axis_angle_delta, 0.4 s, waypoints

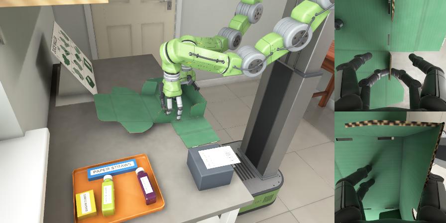R 468 -25 878, -2 2 -100, -100 -2 2, 81, tips 19 -48 146, 18 49 147, -18 48 147, -18 -47 147. L 597 131 929, 1 0 -100, -3 100 0, 82, tips 18 49 147, 18 -49 146, -18 -7 140, -18 7 140. Base. Camera 874 871 1506, -27 -76 -59, -95 32 3

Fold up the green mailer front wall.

right position: -0.4 -0.2 -1.7; rotation: -0.30 0.95 0.05 3.3; gripper: 7.9; thumb: 0.0 0.0 0.0; index: 0.0 -0.1 0.0; middle: 0.0 -0.1 0.0; ring: 0.0 -1.3 0.1
left position: -3.8 -0.3 0.2; rotation: -0.59 0.79 0.16 0.4; gripper: 8.2; thumb: 0.0 0.0 0.0; index: 0.0 0.0 0.0; middle: 0.0 1.0 -0.5; ring: 0.0 -1.0 -0.5
base: 0.0 0.0 0.1
